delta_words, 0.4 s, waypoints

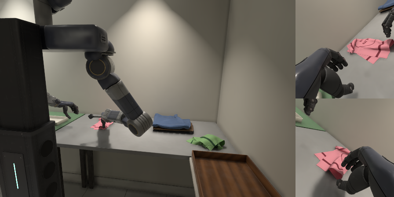R -309 428 1115, -22 87 44, -21 -48 85, 33, tips 14 23 125, 21 71 125, 4 71 125, -13 72 121, -28 73 109. L -534 372 1143, 25 94 25, -51 34 -79, 45, tips 15 -17 124, 21 -77 125, 4 -77 125, -13 -78 122, -28 -80 109. Base. Camera 1259, 0 21 98, 100 -2 0

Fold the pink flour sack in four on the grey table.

R up 26 near 3 tipnear 7 ccw 16 tipright 5 open 5t500496500i500503500m500503500r500503500l501503500 L right 0 close 1t500499500i500500500m500500500r500500500l500500500
